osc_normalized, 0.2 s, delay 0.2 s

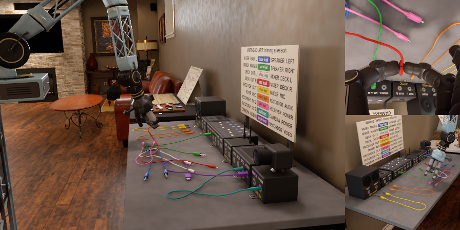R 642 111 98, 39 18 -90, -20 97 11, 4, tips 0 -16 158, 30 93 177, 0 11 161, -30 101 174. Camera 285 -1398 469, 29 94 -20, 95 -30 -3

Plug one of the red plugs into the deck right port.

[0.050, 0.190, -0.007, -0.009, -0.002, -0.051, 1.00, 0.000, -0.013, 0.010, 0.000, -0.007, 0.007, 0.000, 0.019, 0.016, 0.000, 0.000, 0.000]
